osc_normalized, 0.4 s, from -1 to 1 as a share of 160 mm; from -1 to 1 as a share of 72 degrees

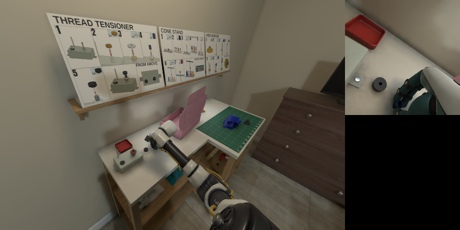R 533 -456 17, 0 0 -100, 98 -20 0, 7, tips 14 33 124, 24 56 126, 7 54 125, -10 42 59, -22 40 53. Base. Head -48 28. Camera 97 -73 601, 54 -66 -52, -74 -66 6

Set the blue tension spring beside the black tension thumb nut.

[0.001, -0.002, 0.000, 0.000, 0.000, 0.000, 0.23, -0.003, -0.113, 0.003, 0.003, 0.126, -0.003, 0.000, 0.124, 0.002, 0.001, -0.007, 0.017, -0.003, 0.000, 0.016, 0.000, 0.000, 0.000, 0.000, 0.000]
